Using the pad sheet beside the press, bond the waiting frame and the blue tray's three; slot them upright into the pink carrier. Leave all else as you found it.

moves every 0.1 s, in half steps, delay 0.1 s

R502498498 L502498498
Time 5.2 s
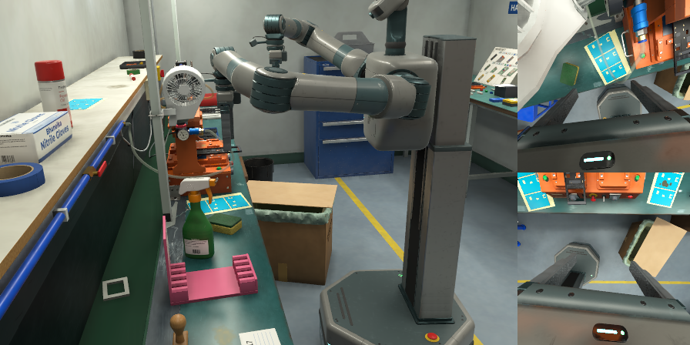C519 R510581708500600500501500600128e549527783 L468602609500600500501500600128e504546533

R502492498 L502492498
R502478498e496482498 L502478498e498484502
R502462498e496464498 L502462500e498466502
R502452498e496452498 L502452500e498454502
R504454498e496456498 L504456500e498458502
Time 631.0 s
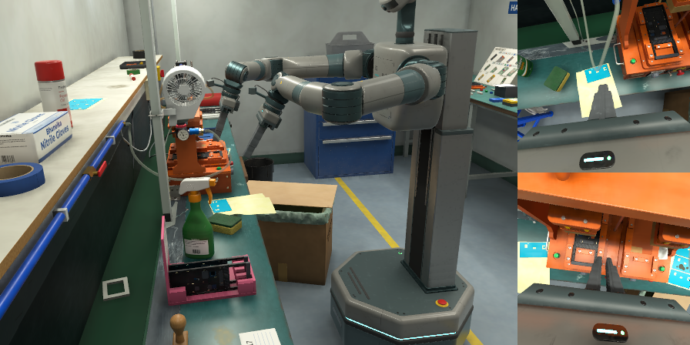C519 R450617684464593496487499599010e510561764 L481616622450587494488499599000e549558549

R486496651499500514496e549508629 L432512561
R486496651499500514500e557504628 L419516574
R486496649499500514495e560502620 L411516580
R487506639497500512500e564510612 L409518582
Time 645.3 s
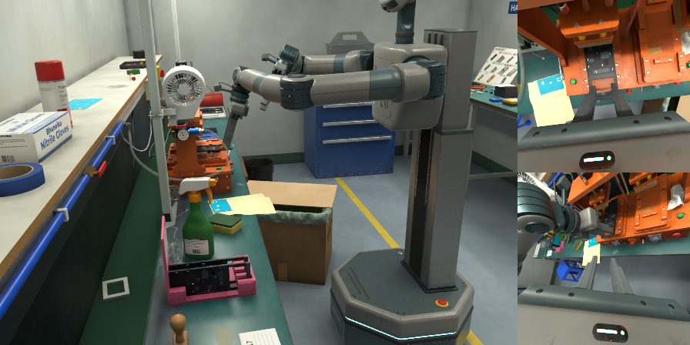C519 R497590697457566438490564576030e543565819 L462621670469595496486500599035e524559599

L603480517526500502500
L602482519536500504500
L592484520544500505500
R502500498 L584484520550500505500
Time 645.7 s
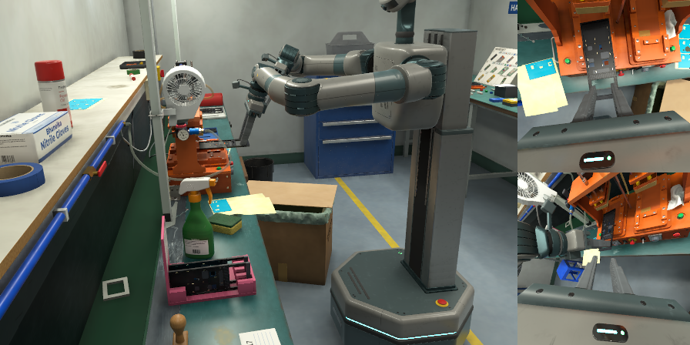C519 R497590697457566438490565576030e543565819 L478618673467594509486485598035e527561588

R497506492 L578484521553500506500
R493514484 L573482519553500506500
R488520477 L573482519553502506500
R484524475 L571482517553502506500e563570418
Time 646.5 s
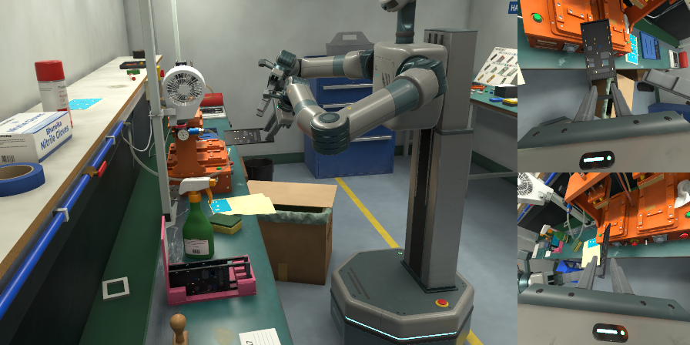C519 R493595692457566438490564576030e539569815 L501613679461572557490435575032e544582561

R493516484 L541488509528502504500
R497508490
hold
hold
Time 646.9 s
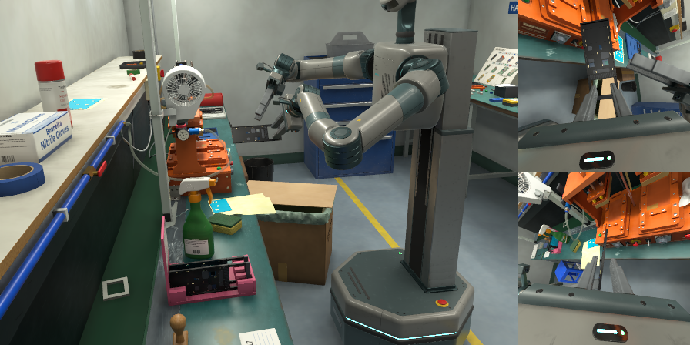C519 R491598689457566438490564576030e537571812 L507611680460562568491424564032e551591555

L504498500502500500500
R502498500
hold
hold
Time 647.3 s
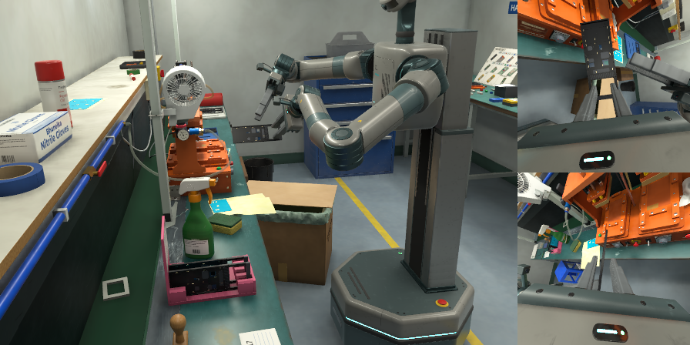C519 R491598689457566438490564576030e537571812 L507611680460561568491423563032e552591554

L502498500
hold
R502498502 L502498502
hold
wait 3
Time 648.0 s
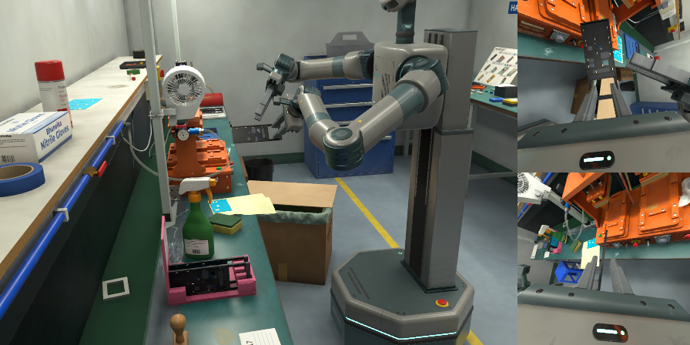C519 R491598690457566438490564576030e537571812 L507611680460561568491423563032e552591554

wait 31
R495508488500498500500
R489518479500498498500
R480530469500496498500e480514475
R478534465500496498500
R480532467
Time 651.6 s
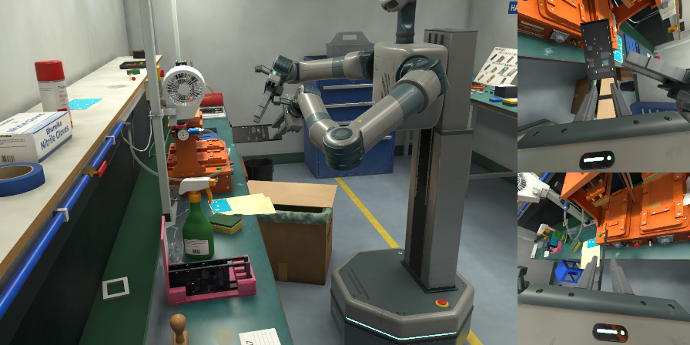C519 R490601687459566438490565576030e535572810 L507611680460561568491423563032e552591554

R484528469
R486524473
R488522477
R493516484
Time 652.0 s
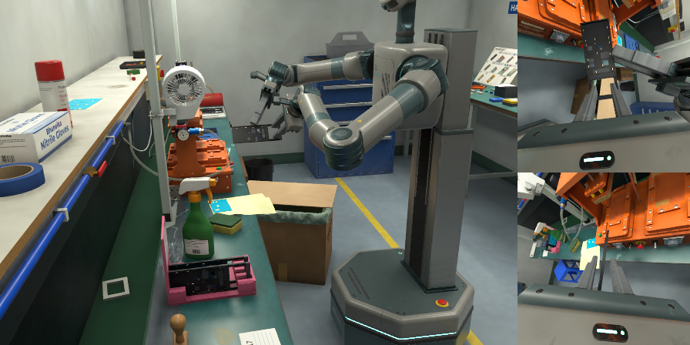C519 R486606682460567437489565576030e532575806 L507611680460561568491423563032e552591554

hold
hold
L502498500
hold
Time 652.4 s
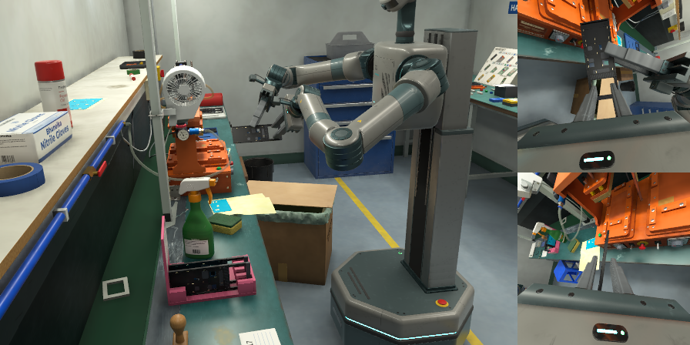C519 R485608680460567437489565576030e531577804 L507611680460561568491423563032e552591554

R502498500500500500469
hold
hold
hold
hold
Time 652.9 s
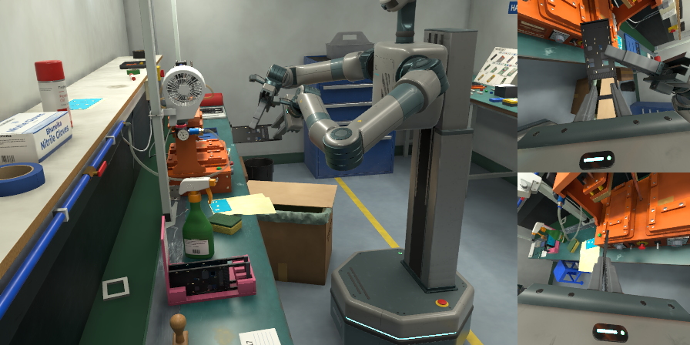C519 R485608680460567438490564576005e531577804 L507611680460561568491423564032e552591555

hold
hold
hold
hold
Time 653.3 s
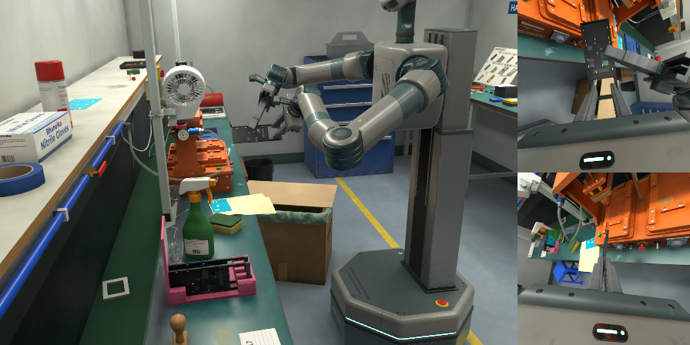C519 R485608680460567438490564576005e531577804 L507611680460561568491424564032e552591555

hold
hold
hold
hold
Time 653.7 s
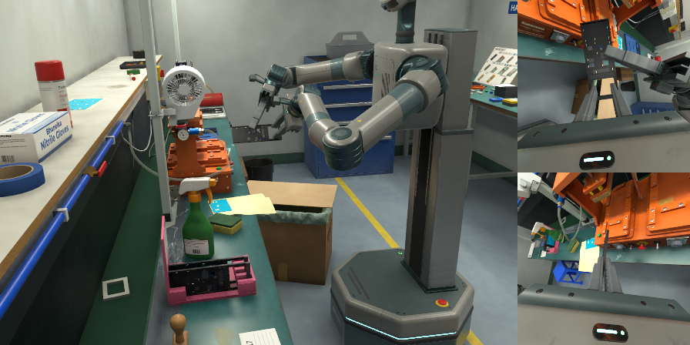C519 R485608680460567438490564576005e531577804 L507611680460561568491424564032e552591555

hold
hold
hold
hold
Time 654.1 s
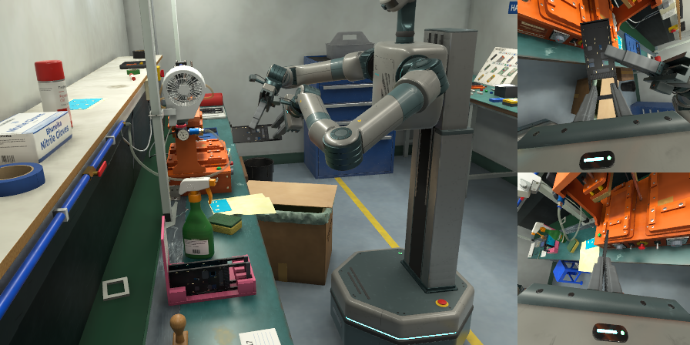C519 R485608680460567438490564576005e531577804 L507611680460561568491424564032e552591555

hold
hold
hold
hold
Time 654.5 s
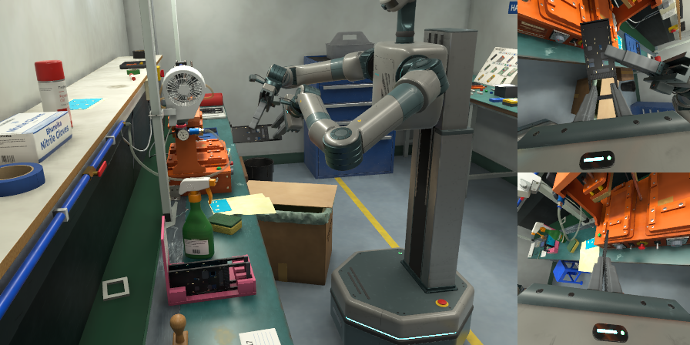C519 R485608680460567438490564576005e531577804 L507611680460561568491424564032e552591555

hold
hold
hold
hold
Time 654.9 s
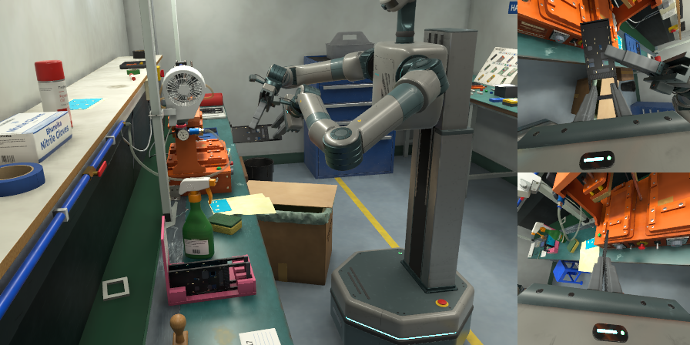C519 R485608680460567438490564576005e531577804 L507611680460561568491424564032e552591555

hold
hold
hold
hold
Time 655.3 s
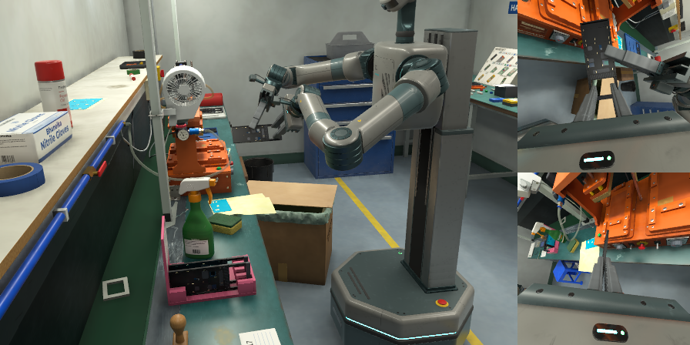C519 R485608680460567438490564576005e531577804 L507611680460561568491424564032e552591555

hold
hold
hold
hold
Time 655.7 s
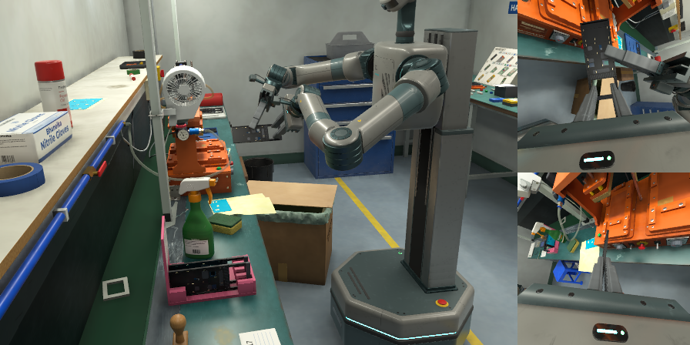C519 R485608680460567438490564576005e531577804 L507611680460561568491424564032e552591555

hold
hold
hold
hold
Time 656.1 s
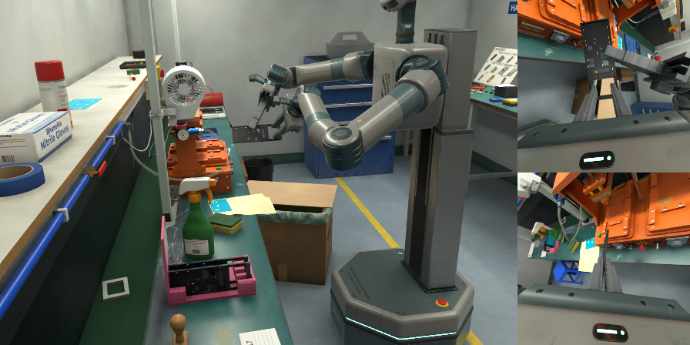C519 R485608680460567438490564576005e531577804 L507611680460561568491424564032e552591555

hold
hold
hold
hold
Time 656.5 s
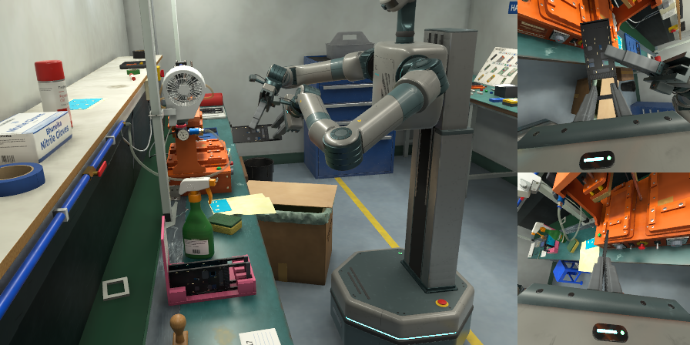C519 R485608680460567438490564576005e531577804 L507611680460561568491424564032e552591555

hold
hold
hold
hold
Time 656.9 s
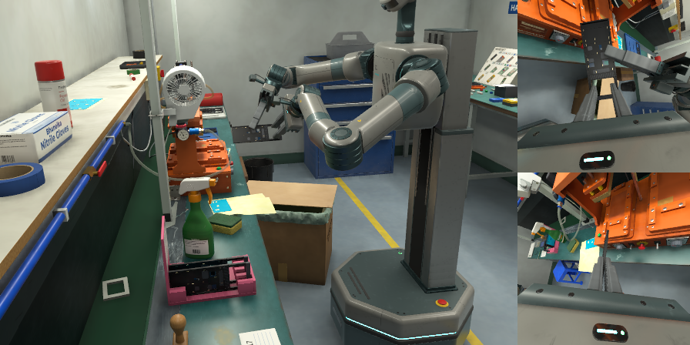C519 R485608680460567438490564576005e531577804 L507611680460561568491424564032e552591555

hold
hold
hold
hold
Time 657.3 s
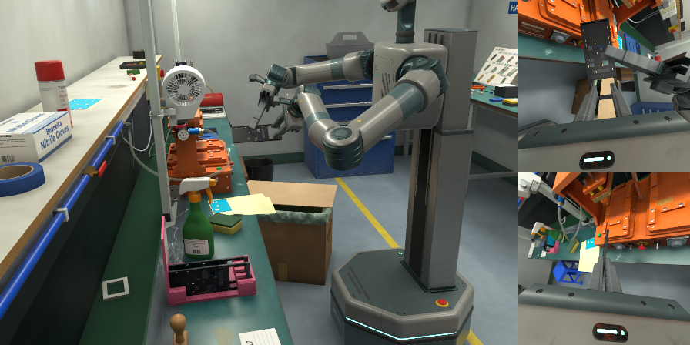C519 R485608680460567438490564576005e531577804 L507611680460561568491424564032e552591555

hold
hold
hold
hold
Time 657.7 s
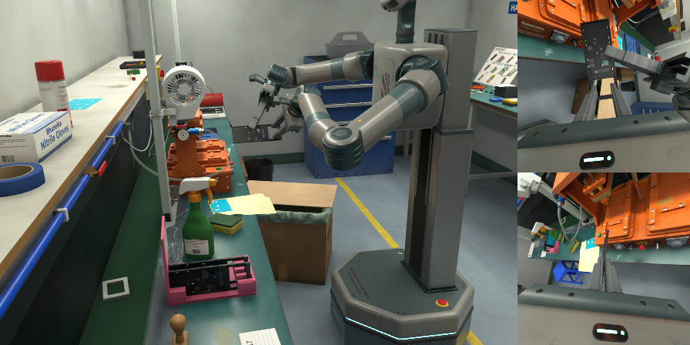C519 R485608680460567438490564576005e531577804 L507611680460561568491424564032e552591555

hold
hold
L502498500500500500490
L502498500500500500490
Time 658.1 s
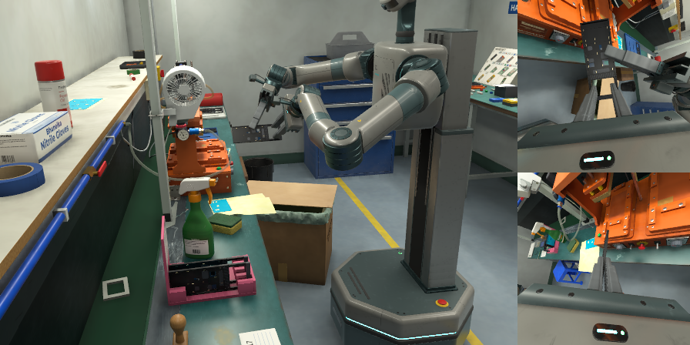C519 R485608680460567438490564576005e531577804 L507611680460561568491424564032e552591555

L502498500502500500497
hold
R502498498
L502498500500500500500
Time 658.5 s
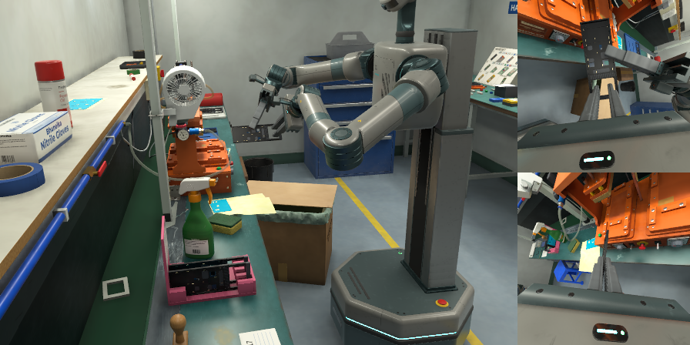C519 R485608680460567437489565575005e531577804 L507611680460561568491423564020e552591555

L503492492
L507480480
L505472462498500498500
L502466442494500496500
